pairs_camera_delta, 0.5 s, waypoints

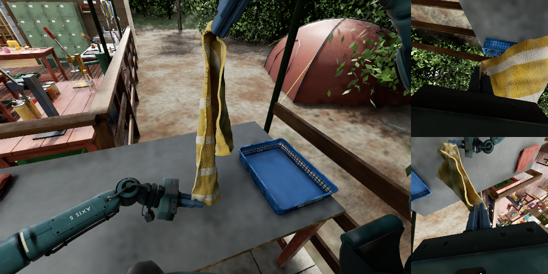R 26 -189 288, -48 46 74, -86 -7 -51, 3. L -20 203 522, 93 25 28, -7 -61 79, 3. Base. Head -18 38. Camera 1446, 0 -79 -62

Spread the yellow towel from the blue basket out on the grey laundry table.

R: position x=+4 y=-1 z=+1 rotation rx=-1.8 ry=+0.7 rz=+2.1 grip=-3 | L: position x=-14 y=-6 z=-10 rotation rx=-0.4 ry=-1.7 rz=+0.9 grip=-3 | base forward=+0 left=+0 turn_left=+0.0
